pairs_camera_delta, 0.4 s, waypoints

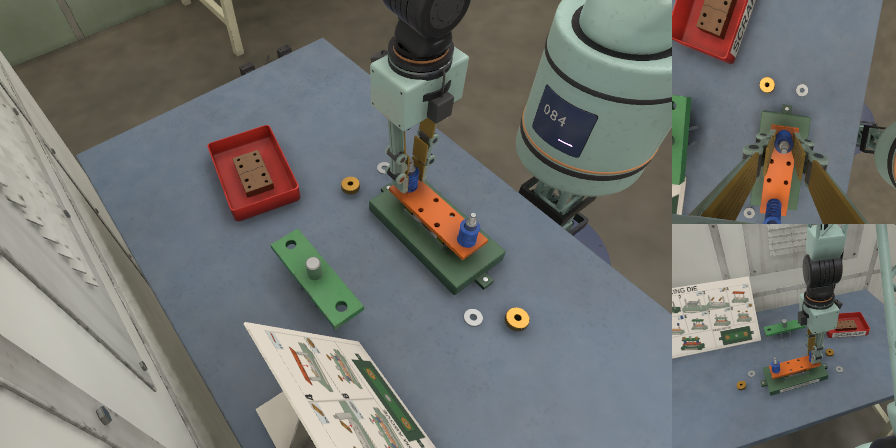R 132 -91 901, 6 58 81, 81 -50 30, 31. Base. Camera 790, -6 -58 -81

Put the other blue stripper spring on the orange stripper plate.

position x=+0 y=+1 z=+3 rotation rx=-0.1 ry=-0.1 rz=+0.0 grip=-10 | base forward=+0 left=+0 turn_left=+0.0
